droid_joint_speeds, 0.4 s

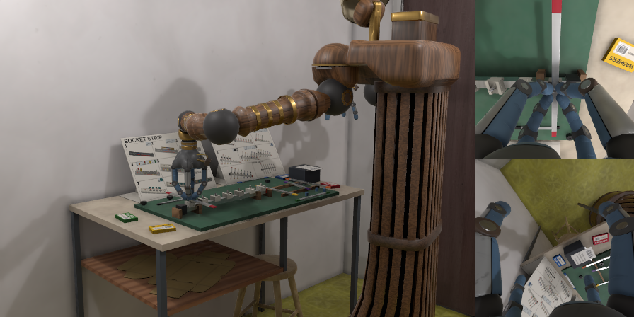R joints 102 116 -95 106 114 -79 -89, 450 -677 318, 0 0 -100, 0 100 0, 195, tips 0 -110 179, 109 0 179, 0 109 179, -109 0 179. L joints 70 81 -96 113 79 -88 -15, 596 384 89, 0 0 -100, -52 86 0, 11, tips 0 15 177, 15 -2 177, 2 -15 177, -15 2 177. Torso joints 343. Base. Camera -612 1918 573, 53 -83 -17, -84 -54 0

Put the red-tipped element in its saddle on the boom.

[0.00, 0.00, 0.00, 0.00, 0.00, 0.00, 0.00, 0.00, 0.000, 0.000, 0.000, 0.000, 0.000, 0.000, 0.000, 0.000, 0.000, 0.000, 0.000, 0.000, 0.00, -0.01, -0.01, -0.01, -0.02, 0.01, -0.01, 0.91, 0.000, 0.021, 0.006, 0.026, -0.001, 0.008, -0.001, -0.024, 0.009, -0.024, 0.000, 0.006, 0.000, 0.000, 0.000, 0.000]
